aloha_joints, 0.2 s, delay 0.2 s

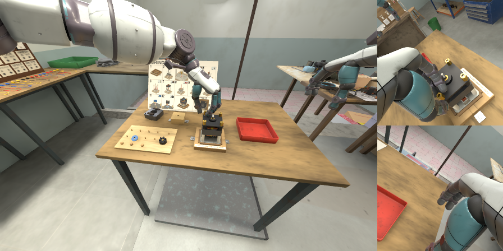R joints -12 105 64 108 83 -70 37, 727 -449 219, -1 0 -100, 100 -5 -1, 90, tips 22 3 153, 34 113 155, 9 113 154. L joints 153 27 -118 89 148 -59 -66, 731 -26 140, -1 2 -100, 28 96 2, 16, tips 21 -40 153, 34 -76 154, 9 -76 154. Torso joints 278. Base. Head 4 38. Camera 266 7 419, 79 6 -61, 7 -100 0
[2.673, 0.475, -2.052, 1.555, 2.588, -1.029, -1.147, 0.14, 0.021, -0.040, 0.153, 0.034, -0.076, 0.154, 0.009, -0.076, 0.154, -0.216, 1.834, 1.117, 1.889, 1.444, -1.229, 0.645, 0.75, 0.022, 0.003, 0.153, 0.034, 0.113, 0.155, 0.009, 0.113, 0.154, 0.278, 0.000, 0.000, 0.000, 0.075, 0.661]

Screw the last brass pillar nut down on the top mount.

[2.943, 0.454, -2.354, 1.813, 2.482, -0.495, -0.448, 0.14, 0.021, -0.040, 0.153, 0.034, -0.076, 0.155, 0.009, -0.076, 0.154, -0.216, 1.834, 1.117, 1.890, 1.443, -1.229, 0.646, 0.76, 0.022, 0.003, 0.153, 0.034, 0.114, 0.155, 0.009, 0.113, 0.154, 0.278, 0.000, 0.000, 0.000, 0.074, 0.661]
